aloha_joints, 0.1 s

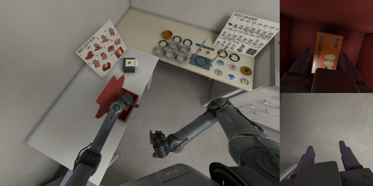R joints 37 37 -121 122 17 -89 116, 185 -128 62, 36 -13 -93, -34 -94 0, 61. L joints 18 4 -42 80 -23 -90 108, 460 43 60, 18 18 -97, 71 -70 0, 72. Torso joints 550. Base. Camera 213 -17 877, 35 -11 -93, -30 -95 0
[0.309, 0.077, -0.737, 1.399, -0.395, -1.562, 1.891, 0.77, 0.646, 0.643, -2.107, 2.132, 0.303, -1.560, 2.020, 0.65, 0.550, 0.000, 0.000, 0.000]

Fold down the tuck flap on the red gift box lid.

[0.301, 0.072, -0.718, 1.430, -0.402, -1.593, 1.880, 0.77, 0.646, 0.644, -2.105, 2.131, 0.302, -1.559, 2.018, 0.65, 0.550, 0.000, 0.000, 0.000]
